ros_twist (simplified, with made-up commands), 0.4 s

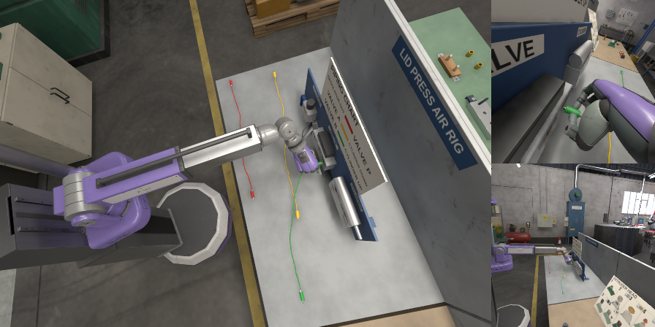R 831 -226 74, 40 -8 -91, -21 -98 0, 0, tips 17 37 103, 19 59 104, 7 32 69, -8 28 64, -17 30 56. Base. Camera 585 -406 980, 0 34 -94, 88 -44 -16

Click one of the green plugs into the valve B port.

twist: {linear: {x: 0.017, y: -0.002, z: -0.003}, angular: {x: 0.00, y: 0.00, z: 0.00}}
gripper: {position: 0.000}
thumb: {thumb_x: 0.004, thumb_y: 0.022, thumb_z: -0.018}
index: {index_x: 0.004, index_y: -0.018, index_z: -0.019}
middle: {middle_x: 0.000, middle_y: 0.000, middle_z: 0.000}
ring: {ring_x: 0.000, ring_y: 0.000, ring_z: 0.000}
little: {little_x: 0.000, little_y: 0.000, little_z: 0.000}
cmd_vel: {linear: {x: 0.000, y: 0.000}, angular: {z: 0.000}}
